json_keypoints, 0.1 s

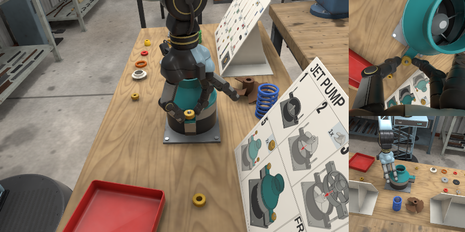R 829 -173 121, 0 0 -100, 91 41 0, 26, tips 0 -27 176, 30 119 162, 0 22 178, -30 120 161. Base. Camera 775 -712 536, 2 78 -62, 99 -10 -9
{"arm": {"points": [828.7, -172.9, 241.2, 807.7, -182.5, 121.2, 849.3, -163.8, 121.1], "thumb": [0.0, -26.6, 175.6], "index": [30.3, 119.1, 162.0], "middle": [0.0, 22.3, 177.7], "ring": [-30.3, 119.7, 161.1]}, "base": [0.0, 0.0, 0.000]}

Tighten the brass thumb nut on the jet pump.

{"arm": {"points": [828.8, -173.0, 241.0, 815.1, -174.9, 121.1, 840.9, -169.7, 120.9], "thumb": [0.0, -11.6, 170.6], "index": [30.3, 115.1, 165.0], "middle": [0.0, 1.3, 169.7], "ring": [-30.3, 111.7, 167.1]}, "base": [-0.1, 0.0, 0.000]}
